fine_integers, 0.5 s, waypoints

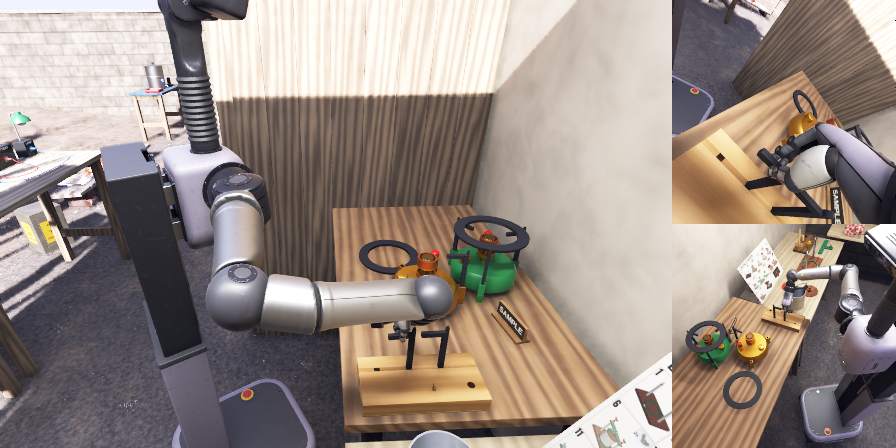R 281 -426 138, -1 0 -100, 49 87 0, 1, tips 12 31 104, 20 44 106, 5 45 105, -8 34 52. Base. Camera -122 -831 697, 46 75 -48, 85 -53 -1
28076,-42630,13801,-7929,-30340,-9,104,1182,3079,10399,1999,4396,10569,544,4491,10475,-815,3382,5234,0,0,0

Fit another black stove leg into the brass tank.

28123,-42670,15046,-7920,-30341,10,0,2052,7510,6966,1197,1785,8971,342,2192,8876,-813,3386,4885,10,8,4
